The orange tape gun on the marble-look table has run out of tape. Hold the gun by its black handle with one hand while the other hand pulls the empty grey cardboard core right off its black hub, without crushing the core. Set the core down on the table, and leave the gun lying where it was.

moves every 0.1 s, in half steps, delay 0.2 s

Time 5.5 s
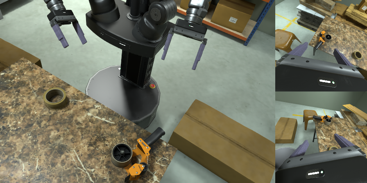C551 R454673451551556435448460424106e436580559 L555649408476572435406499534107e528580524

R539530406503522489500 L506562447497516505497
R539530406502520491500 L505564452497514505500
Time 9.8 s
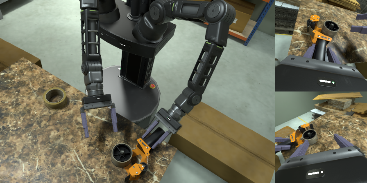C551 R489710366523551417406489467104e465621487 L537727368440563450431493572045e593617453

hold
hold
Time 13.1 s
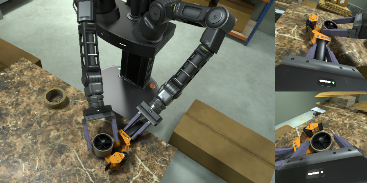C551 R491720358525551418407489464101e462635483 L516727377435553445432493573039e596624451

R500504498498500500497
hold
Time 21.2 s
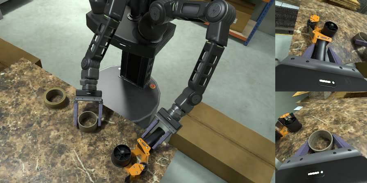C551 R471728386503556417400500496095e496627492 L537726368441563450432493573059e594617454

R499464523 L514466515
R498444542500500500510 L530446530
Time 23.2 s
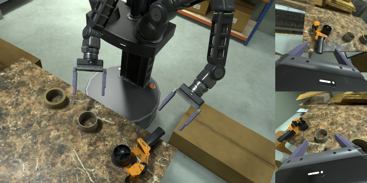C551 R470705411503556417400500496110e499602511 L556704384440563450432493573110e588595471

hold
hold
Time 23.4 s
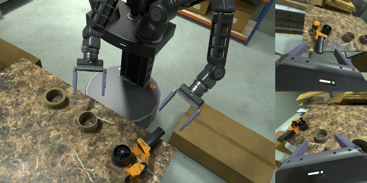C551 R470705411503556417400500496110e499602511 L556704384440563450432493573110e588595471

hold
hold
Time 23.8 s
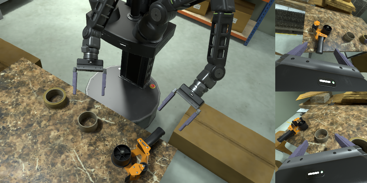C551 R470705411503556417400500496110e499602511 L556704384440563450432493573110e588595471

hold
hold
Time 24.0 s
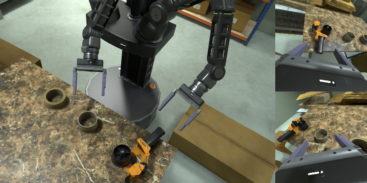C551 R470705411503556417400500496110e499602511 L556704384440563450432493573110e588595471

done
